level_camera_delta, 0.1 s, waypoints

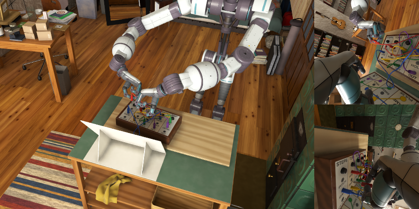R -106 1079 1289, -6 51 -86, 100 -1 -7, 0, tips 25 43 134, 27 70 136, 9 56 78. L -35 992 1082, -36 86 -35, 69 0 -72, 35, tips 23 -20 140, 23 -96 141, 9 -54 93. Base. Camera 2044, 3 66 75, 100 -4 0

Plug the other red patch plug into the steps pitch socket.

R496507492500500501501t503519490i504481487m500499501 L502501500500500500501t499500500i500500500m500500500 B500500500
